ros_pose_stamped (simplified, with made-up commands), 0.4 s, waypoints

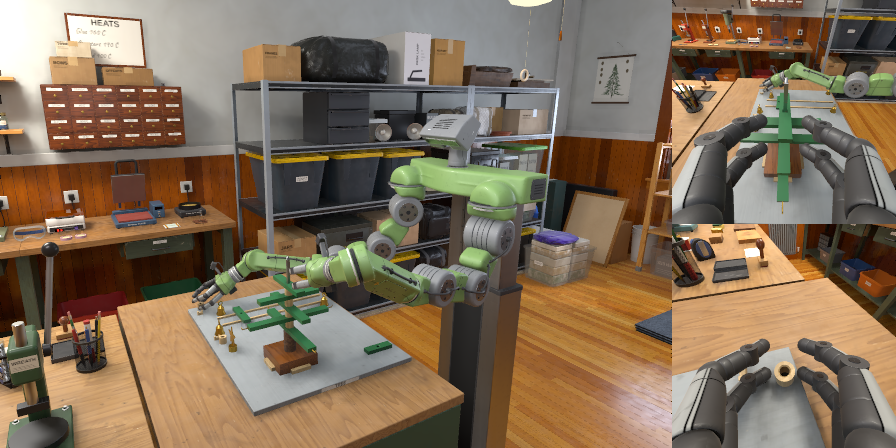R 782 -509 46, 81 -20 -55, -24 -97 0, 30, tips 19 -23 147, 18 23 147, -18 23 147, -18 -23 147. L 632 99 321, 2 -92 -39, -100 -3 0, 38, tips 18 27 147, 18 -27 147, -18 -27 147, -18 27 147. Base. Camera 1112 1104 749, -48 -84 -25, -87 49 0
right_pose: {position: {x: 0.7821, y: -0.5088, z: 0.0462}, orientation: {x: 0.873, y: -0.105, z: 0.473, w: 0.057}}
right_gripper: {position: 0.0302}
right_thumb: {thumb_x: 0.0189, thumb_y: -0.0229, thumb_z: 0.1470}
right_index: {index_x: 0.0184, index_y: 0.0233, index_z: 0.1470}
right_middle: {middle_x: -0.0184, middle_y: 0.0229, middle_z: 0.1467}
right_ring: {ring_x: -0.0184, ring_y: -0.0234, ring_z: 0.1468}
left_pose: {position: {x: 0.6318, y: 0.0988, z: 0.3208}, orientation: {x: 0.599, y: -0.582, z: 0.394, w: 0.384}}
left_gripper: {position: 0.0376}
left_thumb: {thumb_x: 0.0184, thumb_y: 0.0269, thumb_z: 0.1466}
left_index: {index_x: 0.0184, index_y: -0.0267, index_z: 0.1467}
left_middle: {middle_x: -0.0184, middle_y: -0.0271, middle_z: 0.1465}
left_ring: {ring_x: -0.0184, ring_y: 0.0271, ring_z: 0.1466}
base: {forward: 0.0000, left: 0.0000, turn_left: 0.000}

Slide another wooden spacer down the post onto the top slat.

right_pose: {position: {x: 0.7817, y: -0.5090, z: 0.0468}, orientation: {x: 0.873, y: -0.105, z: 0.473, w: 0.057}}
right_gripper: {position: 0.0154}
right_thumb: {thumb_x: 0.0189, thumb_y: -0.0156, thumb_z: 0.1469}
right_index: {index_x: 0.0184, index_y: 0.0160, index_z: 0.1470}
right_middle: {middle_x: -0.0184, middle_y: 0.0145, middle_z: 0.1462}
right_ring: {ring_x: -0.0184, ring_y: -0.0167, ring_z: 0.1467}
left_pose: {position: {x: 0.6320, y: 0.0987, z: 0.3204}, orientation: {x: 0.601, y: -0.583, z: 0.392, w: 0.382}}
left_gripper: {position: 0.0377}
left_thumb: {thumb_x: 0.0184, thumb_y: 0.0264, thumb_z: 0.1467}
left_index: {index_x: 0.0184, index_y: -0.0268, index_z: 0.1466}
left_middle: {middle_x: -0.0184, middle_y: -0.0268, middle_z: 0.1467}
left_ring: {ring_x: -0.0184, ring_y: 0.0267, ring_z: 0.1467}
base: {forward: 0.0001, left: -0.0002, turn_left: 0.000}
